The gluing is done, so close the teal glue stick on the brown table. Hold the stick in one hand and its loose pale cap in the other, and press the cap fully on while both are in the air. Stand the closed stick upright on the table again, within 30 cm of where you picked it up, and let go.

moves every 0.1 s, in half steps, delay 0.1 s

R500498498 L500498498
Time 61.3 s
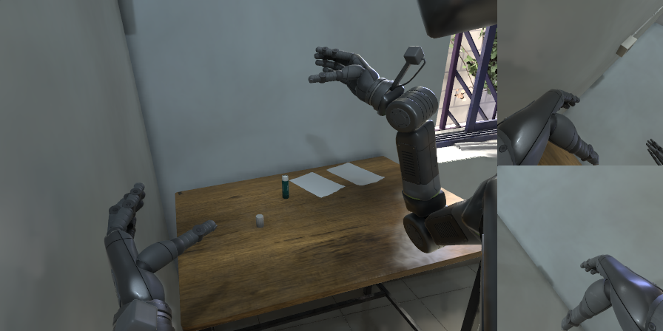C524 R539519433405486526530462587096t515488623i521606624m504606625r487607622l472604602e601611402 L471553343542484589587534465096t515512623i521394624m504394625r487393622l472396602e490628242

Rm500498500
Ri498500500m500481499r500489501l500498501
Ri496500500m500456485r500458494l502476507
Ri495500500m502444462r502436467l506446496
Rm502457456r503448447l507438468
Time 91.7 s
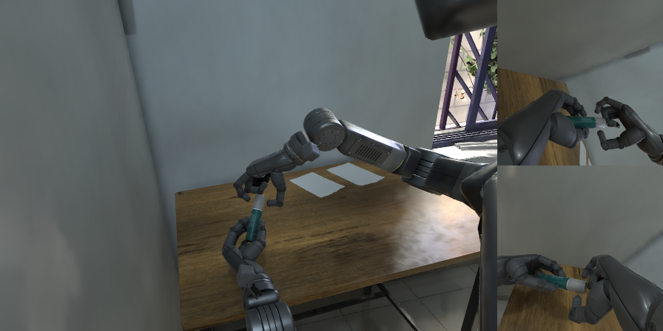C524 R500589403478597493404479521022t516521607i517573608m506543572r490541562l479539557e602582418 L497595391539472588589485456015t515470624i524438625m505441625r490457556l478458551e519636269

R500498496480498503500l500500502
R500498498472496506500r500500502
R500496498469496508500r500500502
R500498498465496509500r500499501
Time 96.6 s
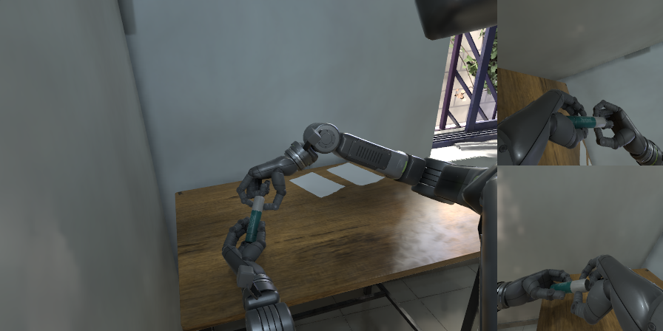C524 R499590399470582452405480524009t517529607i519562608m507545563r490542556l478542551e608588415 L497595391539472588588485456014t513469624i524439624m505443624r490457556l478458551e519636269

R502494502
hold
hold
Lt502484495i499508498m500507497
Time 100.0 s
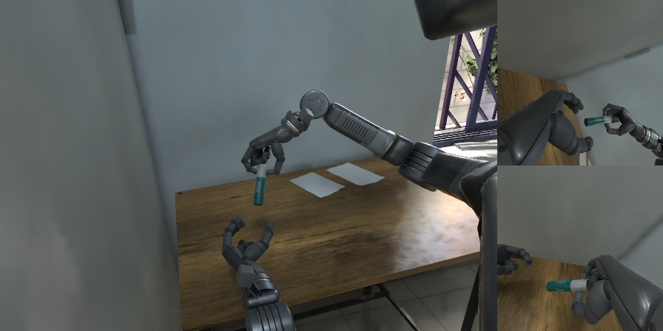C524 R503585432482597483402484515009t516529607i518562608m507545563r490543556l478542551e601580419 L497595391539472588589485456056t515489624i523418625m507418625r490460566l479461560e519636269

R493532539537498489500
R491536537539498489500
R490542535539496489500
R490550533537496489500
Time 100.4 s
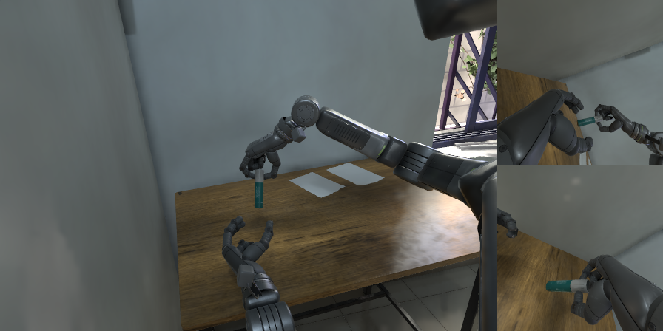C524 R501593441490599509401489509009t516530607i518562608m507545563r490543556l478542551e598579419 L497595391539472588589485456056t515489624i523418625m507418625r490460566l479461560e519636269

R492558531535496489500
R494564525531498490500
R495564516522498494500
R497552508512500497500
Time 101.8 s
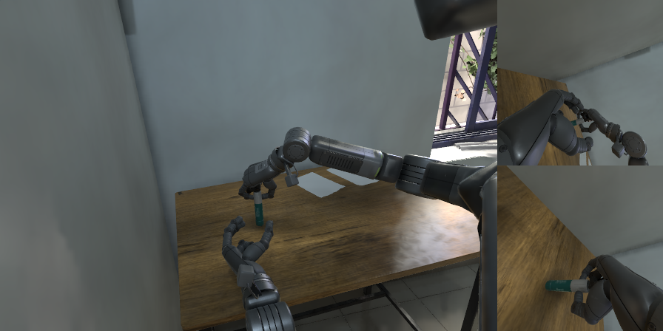C524 R500612450497594535400495504009t516530607i518562608m507545563r490543556l478542551e598585417 L497595391539472588589485456056t515489624i523418625m507418625r490460566l479461560e519636269

R501498492514500501500
R501500492522500500500
R499502492526500500500
R500504494520500501500
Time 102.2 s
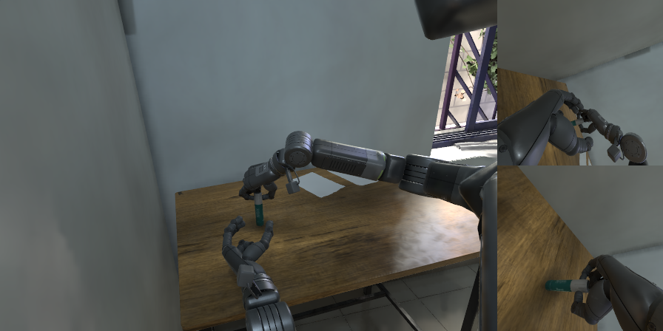C524 R500612449497589545400495503009t516530607i518562608m507545563r490543556l478542551e600585417 L497595391539472588589485456056t515489624i523418625m507418625r490460566l479461560e519636269

R500506494510500501500
R502506498
R502508498
R500506498
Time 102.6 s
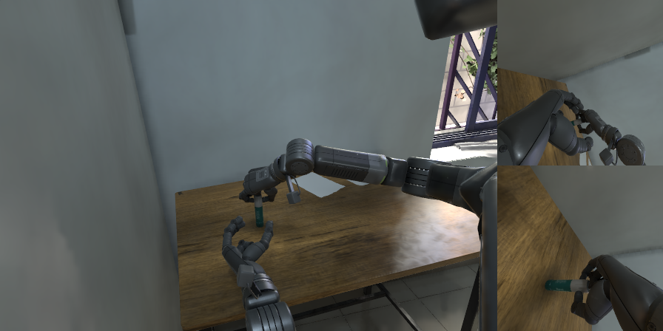C524 R500614449497586551400494503009t516530607i518562608m507545563r490543556l478542551e601586417 L497595391539472588589485456056t515489624i523418625m507418625r490460566l479461560e519636269

R500506496
R500496498
hold
hold
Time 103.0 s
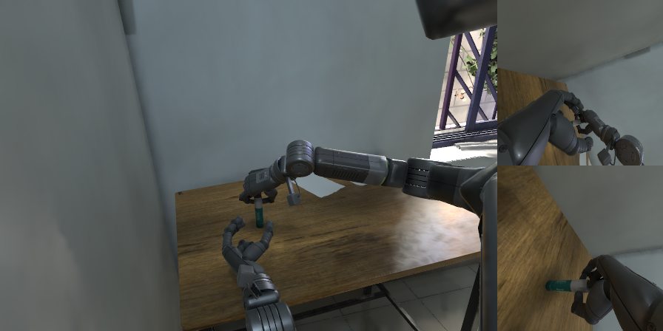C524 R500615449497586551400494503009t516530607i518562608m507545563r490543556l478542551e601587416 L497595391539472588589485456056t515489624i523418625m507418625r490460566l479461560e519636269

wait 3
Rt501516493i503483490
Rt500507496i501492496
Rt500499500i500500501
Ri500501500
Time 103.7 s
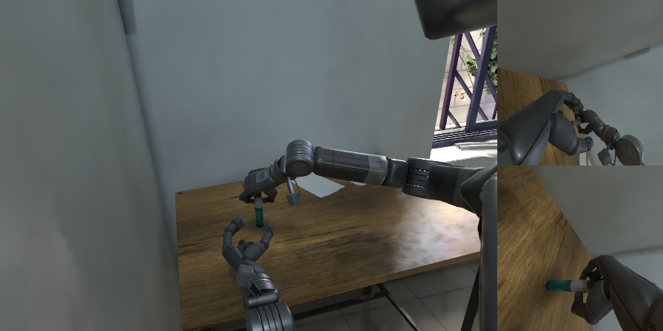C524 R500615449497586551400494503009t516530607i518562608m507545563r490543556l478542551e601586416 L497595391539472588589485456056t515489624i523418625m507418625r490460566l479461560e519636269

Rt500498500i500501500
Rt500497500i500502499
Rt500496499i500503499
Rt500492499i499508499m500499505r500500503l500498504
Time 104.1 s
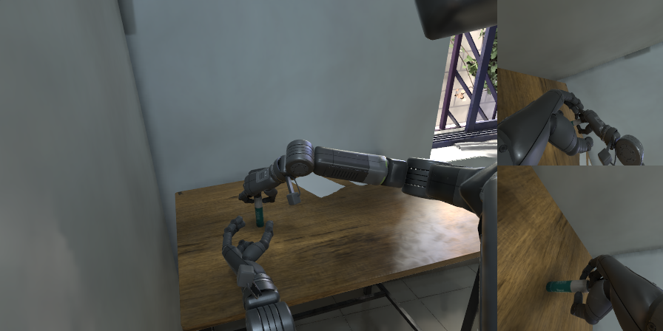C524 R500615449497586551400494503012t516527607i518564609m507545563r490543556l478542551e601586416 L497595391539472588589485456056t515489624i523418625m507418625r490460566l479461560e519636269

Rt500496499i499506499m500498507r500499504l500499503
Rt500499500i499504500m500498508r500498507l501498506
Rm500498505r500499504l501499504
R500498496t501501500m500500504r500500504l500500503
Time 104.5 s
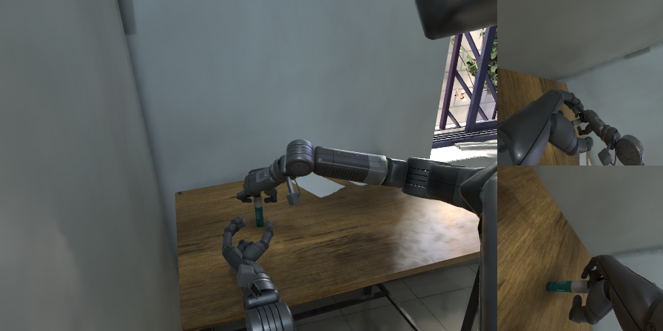C524 R500615449496586551400494503020t516522606i517571607m507543569r490541560l478540554e601586416 L497595391539472588589485456056t515489624i523418625m507418625r490460566l479461560e519636269

R500496498m500501504r500500502l500500502
R500494498m499501505r500500502l500500502
R500494498m499501505r500500502
R502488496m499502504r500500502
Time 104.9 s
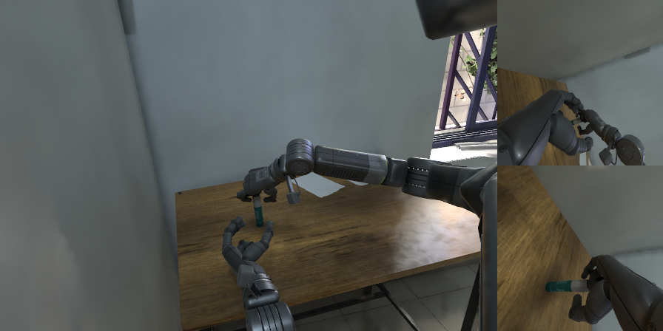C524 R500614449496586551400494503019t517523606i517571608m506543573r490541564l478539558e601586417 L497595391539472588589485456056t515489624i523418625m507418625r490460566l479461560e519636269

R502482496t500499500i500501500m500502503r500499501
R502464496t499493501i499506500m500501501
R504448494t498488507i498512507m501500498
R509432487t498485514i498516516m500499497
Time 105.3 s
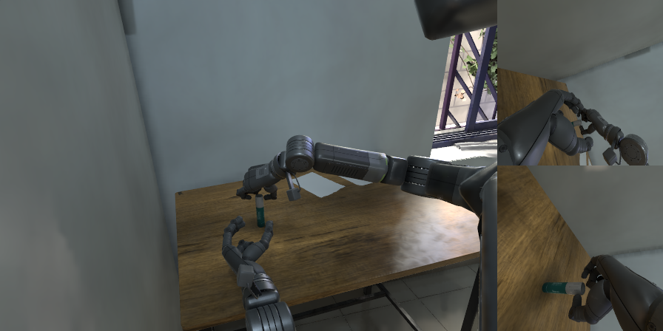C524 R500611449497586551400494503023t517521607i517573608m506545577r490540566l478539559e601585417 L497595391539472588589485456056t515489624i523418625m507418625r490460566l479461560e519636269

R517426481t499487515i499510514
R524424470
R531430462i501501502
R537444455
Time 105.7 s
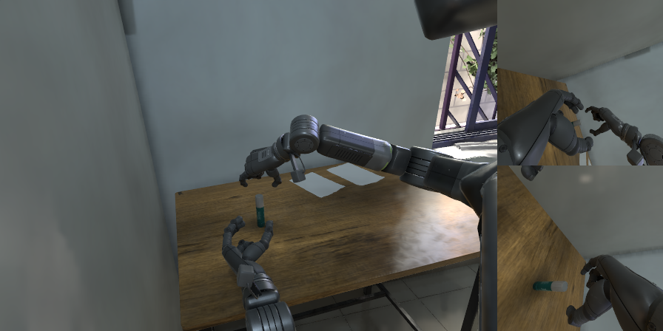C524 R503597446496586551400494503046t515504622i515588623m506544574r490540566l478539559e602580418 L497595391539472588589485456056t515489624i523418625m507418625r490460566l479461560e519636269

R537458455
R529474464
R520486474
R511492485
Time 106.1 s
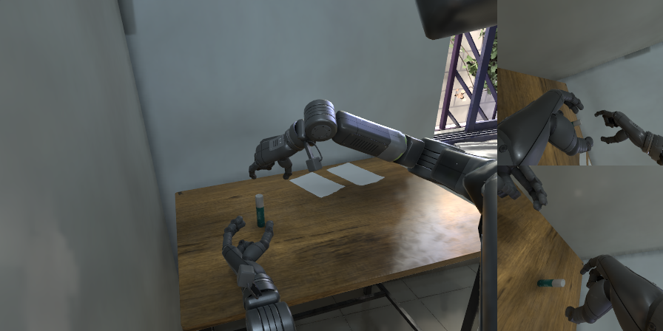C524 R510588437496586551400494503047t515504623i515589624m506544574r490540566l478539559e607576419 L497595391539472588589485456056t515489624i523418625m507418625r490460566l479461560e519636269

hold
hold
hold
hold
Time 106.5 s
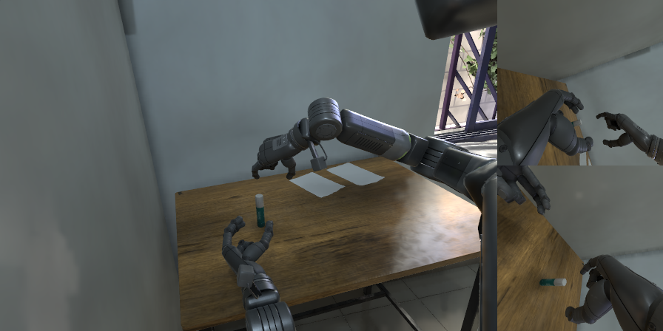C524 R511587436496586551400494503047t515504623i515589624m506544574r490540566l478539559e608576419 L497595391539472588589485456056t515489624i523418625m507418625r490460566l479461560e519636269

hold
hold
hold
hold
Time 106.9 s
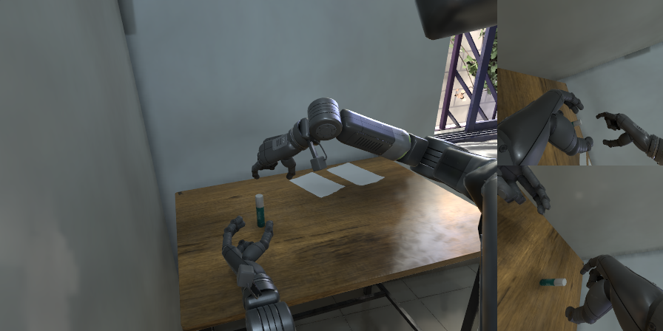C524 R511587436497586551400494503047t515504623i515589624m506544574r490540566l478539559e608576419 L497595391539472588589485456056t515489624i523418625m507418625r490460566l479461560e519636269

hold
hold
hold
hold
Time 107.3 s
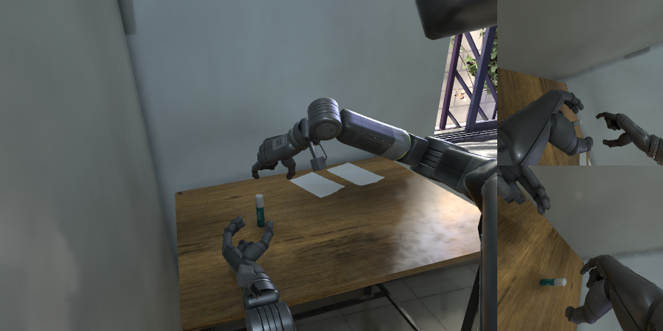C524 R511587436497586551400494503047t515504623i515589624m506544574r490540566l478539559e608576419 L497595391539472588589485456056t515489624i523418625m507418625r490460566l479461560e519636269

done
